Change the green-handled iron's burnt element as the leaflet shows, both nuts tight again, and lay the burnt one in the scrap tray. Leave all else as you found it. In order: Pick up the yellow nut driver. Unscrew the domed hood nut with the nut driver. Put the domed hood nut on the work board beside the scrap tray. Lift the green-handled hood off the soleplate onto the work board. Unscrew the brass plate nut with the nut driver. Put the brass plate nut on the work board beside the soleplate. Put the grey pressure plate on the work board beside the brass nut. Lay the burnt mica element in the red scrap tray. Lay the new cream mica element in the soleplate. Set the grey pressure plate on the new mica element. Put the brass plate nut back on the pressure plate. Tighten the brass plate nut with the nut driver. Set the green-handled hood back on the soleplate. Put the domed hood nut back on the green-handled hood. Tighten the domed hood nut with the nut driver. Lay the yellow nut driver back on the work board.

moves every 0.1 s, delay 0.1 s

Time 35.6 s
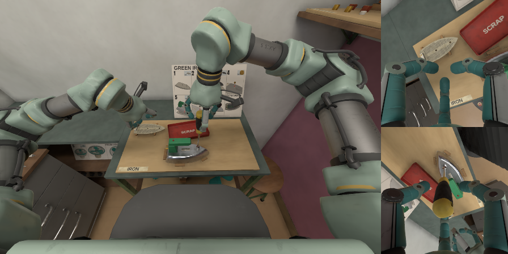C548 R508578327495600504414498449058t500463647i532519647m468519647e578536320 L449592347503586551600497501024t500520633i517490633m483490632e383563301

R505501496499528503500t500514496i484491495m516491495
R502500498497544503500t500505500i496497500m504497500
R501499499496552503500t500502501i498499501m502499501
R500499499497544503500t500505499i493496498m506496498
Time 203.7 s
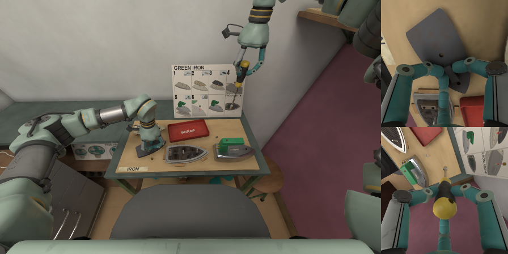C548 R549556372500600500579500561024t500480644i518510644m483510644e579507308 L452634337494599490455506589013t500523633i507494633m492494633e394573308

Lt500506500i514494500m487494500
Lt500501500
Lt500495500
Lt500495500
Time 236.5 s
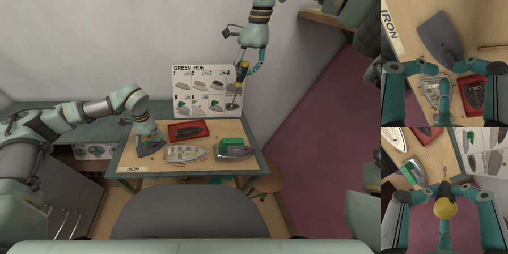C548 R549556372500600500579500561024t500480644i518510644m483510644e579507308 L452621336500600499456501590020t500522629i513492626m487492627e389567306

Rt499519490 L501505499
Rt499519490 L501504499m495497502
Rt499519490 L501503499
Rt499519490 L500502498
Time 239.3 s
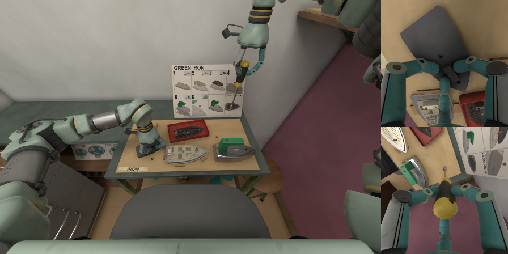C548 R549556372500600500579500561024t500480644i518510644m483510644e579507308 L452635337500600500456500590025t500525633i516491633m485491633e390575304

Rt499519490 Li496503500m504503500
Rt499519490 Li496503500m504503500
Rt499519490 Li496503500m504503500
Rt499519490 Li496502500m504502500
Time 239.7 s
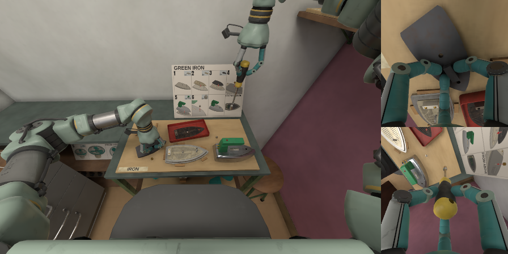C548 R549556372500600500579500561024t500480644i518510644m483510644e579507308 L452635337500600500456500590017t500525633i511494633m490494633e390575304

Rt499519490 Li495502500m505502500
Rt499519490 Li495502500m505502500
Rt499519490 Li495503500m504503500
Rt499519490 Lt500492497i494503495m506504495
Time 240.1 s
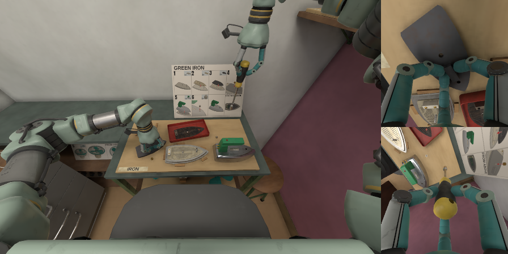C548 R549556372500600500579500561024t500480644i518510644m483510644e579507308 L452635337500600500456500590012t500525633i507496633m494496633e390575304

Rt499519490 Lt500484492i485509485m515509485
Rt499519490 Lt500478487i478513474m523513474
Rt499519490 Lt500479486i477514473m523514472
Rt499519490 Lt500478486i476515474m524515473
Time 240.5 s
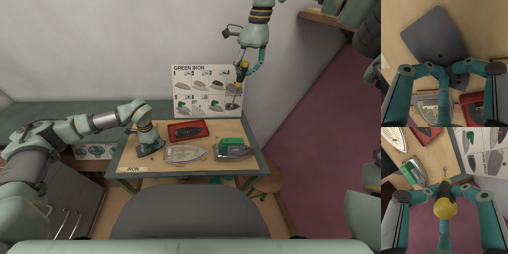C548 R549556372500600500579500561024t500480644i518510644m483510644e579507308 L452635337500600500456500590008t500521632i506496632m495496632e390575304

Rt499519490
Rt499519490
Rt499519490 Li476515473m524516472
Rt499519490
Rt499519490
Rt499519490 L500497498e502504500
Rt499519490 L500490498
Rt499519490 L501480498t500479485
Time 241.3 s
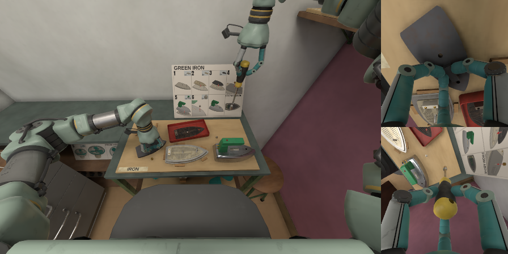C548 R549556372500600500579500561024t500480644i518510644m483510644e579507308 L452635337500600500456500590007t500521632i505495633m495495633e390575304

Rt499519490m538484471 L502464499
Rt499519490 L508455498500502501500
Rt499519490 L524457495499506502500
Rt499519490 L542469490498510503500
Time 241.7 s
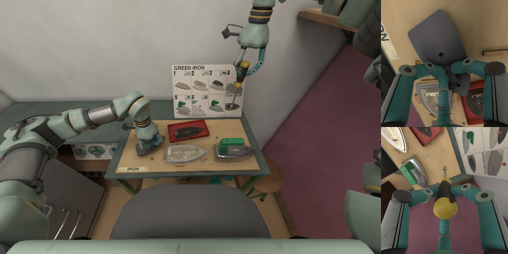C548 R549556372500600500579500561024t500480644i518510644m483510644e579507308 L453625336500600500456500590007t500520633i505495633m495495633e390570305

Rt499519490 L555481487497513503500
Rt499519490 L561490485496515504500
Rt499519490 L563495485496516504500
Rt499519490 L562497485497515504500
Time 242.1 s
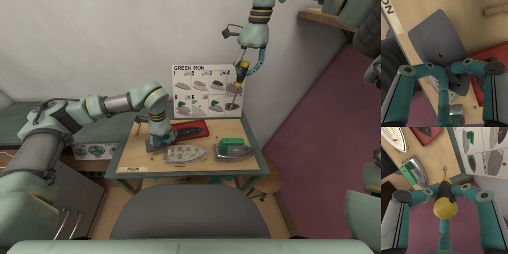C548 R549556372500600500579500561024t500480644i518510644m483510644e579507308 L470617332496600497470502595007t500520633i505495633m495495633e405565316

Rt499519490 L558497486498514503500
Rt499519490 L551499487498513503500
Rt499519490 L534505490498509502500
Rt499519490 L517511494
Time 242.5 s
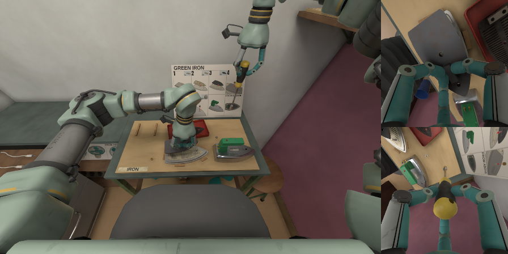C548 R549556372500600500579500561024t500480644i518510644m483510644e579507308 L492617327490599494488505599007t500520633i505495633m495495633e427563323

Rt498519490 L504509497
Rt498519490
Rt498519490
Rt498519490 L500497499
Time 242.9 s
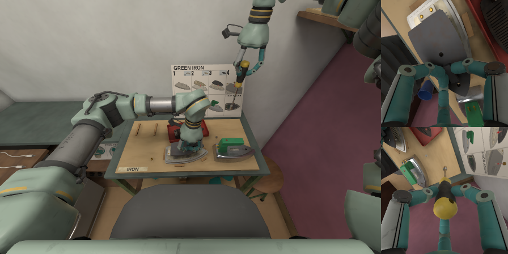C548 R549556372500600500579500561024t500480644i518510644m483510644e579507308 L496621326489599493492506600007t500520633i505495633m495495633e432565324

Rt498519490 L500497499
Rt498519490 L500498499500501501500
Rt498519490 L499499500500501506500
Rt498519490 L499500500500500510500
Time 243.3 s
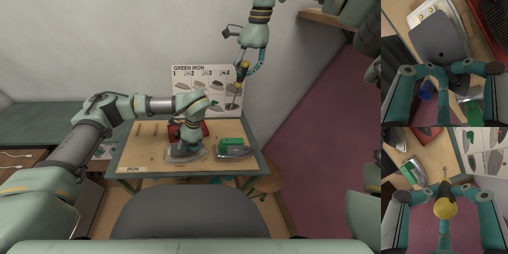C548 R549556372500600500579500561024t500480644i518510644m483510644e579507308 L496621326489599493492506600007t500520633i505495633m495495633e433565324

Rt498519490 L500499500500500509500
Rt498519490
Rt498519490
Rt498519490
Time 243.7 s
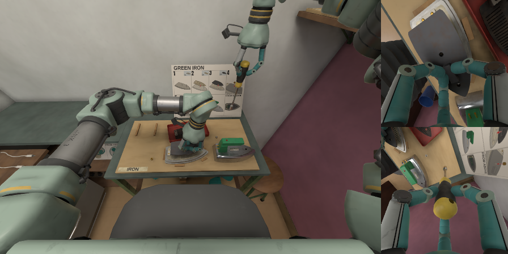C548 R549556372500600500579500561024t500480644i518510644m483510644e579507308 L496622327480598493492506600007t500520633i505495633m495495633e438562324

Rt498519490
Rt498519490
Rt498519490
Rt498519490 L499499498
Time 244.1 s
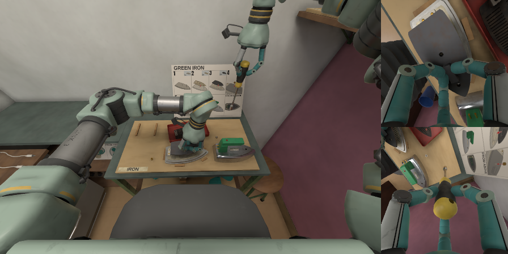C548 R549556372500600500579500561024t500480644i518510644m483510644e579507308 L496622327480598493492506600007t500520633i505495633m495495633e438562324

Rt498519490 L498501498500499500500
Rt498519490 L498503498
Rt498519490 L498503499
Rt498519490 L499503499500500500500
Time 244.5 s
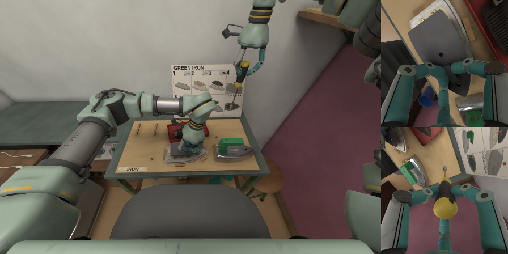C548 R549556372500600500579500561024t500480644i518510644m483510644e579507308 L496623326480598493491506599007t500520633i505495633m495495633e437563324

Rt498519490 L499503499
Rt498519490 L500502498
Rt498519490m538484470
Rt498519490
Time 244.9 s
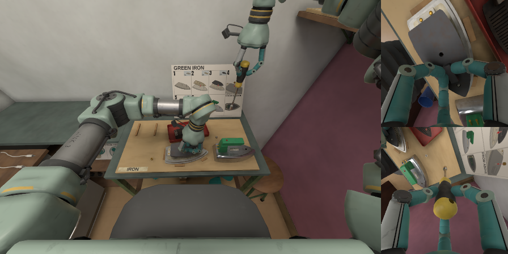C548 R549556372500600500579500561024t500480644i518510644m483510644e579507308 L496625326480598492492506599007t500520633i505495633m495495633e437564324

Rt498519490
Rt498519490m538484471
Rt498519490 L499497499
Rt498519490
Rt498519490m538484470 L499497499500500500500
Rt498519490 L498497499
Rt498519490
Rt498519490m538484471
Rt498519490
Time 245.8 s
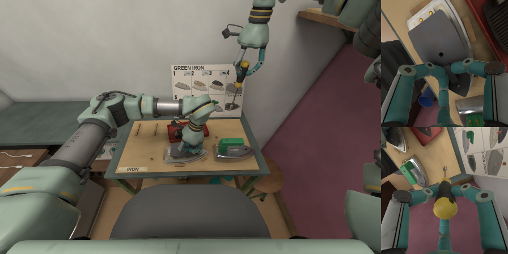C548 R549556372500600500579500561024t500480644i518510644m483510644e579507308 L495625326480598492492506599007t500520633i505495633m495495633e437564324

Rt498519490
Rt498519490m538484470
Rt498519490 L499498498
Rt498519490 L499500498
Rt498519490m538484471 L500502498
Rt498519490 L500504499500500501500
Rt498519490 L500504499
Rt498519490m538484470 L500504499500501501500
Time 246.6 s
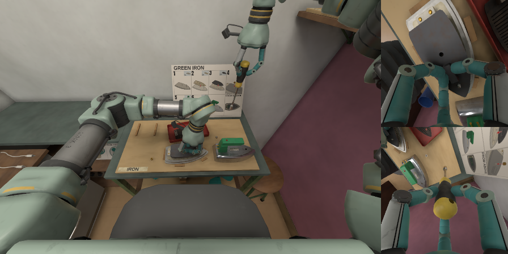C548 R549556372500600500579500561024t500480644i518510644m483510644e579507308 L496627326480598492492506599007t500520633i505495633m495495633e437565324

Rt498519490 L500504499e501508499
Rt498519490 L499504499e502508499
Rt498519490 L499504498e501507499
Rt498519490 L499503499
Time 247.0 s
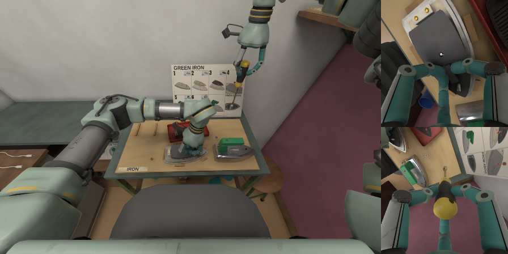C548 R549556372500600500579500561024t500480644i518510644m483510644e579507308 L496629326479598492492507599007t500520633i505495633m495495633e438567324

Rt498519490 L499502499
Rt498519490 L499501499
Rt498519490 L499501499
Rt498519490
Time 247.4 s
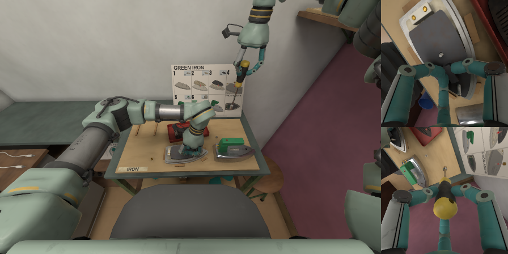C548 R549556372500600500579500561024t500480644i518510644m483510644e579507308 L496631326479598492492507599007t500520633i505495633m495495633e438569323

Rt498519490
Rt498519490 L499497499
Rt498519490
Rt498519490
Rt498519490
Rt498519490 L500497498
Rt498519490
Rt498519490 L500499498t500483488i480513478m521514478
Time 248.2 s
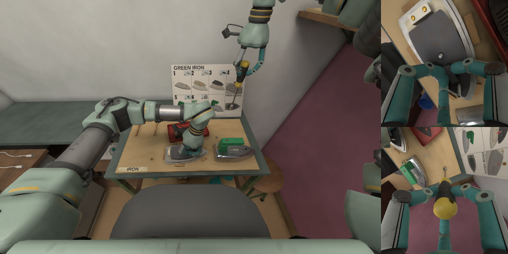C548 R549556372500600500579500561024t500480644i518510644m483510644e579507308 L495631326479597492492506599007t500520633i505495633m495495633e438569323

Rt498519490 Lt500493496i491506493m509506493
Rt498519490 Lt500501500i501500500m499500500
Rt498519490 Lt500502500i502499500m498499500
Rt498519490 Lt500503500i503498500m498498500
Rt498519490 Lt500504499i503498499m497498499
Rt498519490 Lt500509500i513493500m486493500
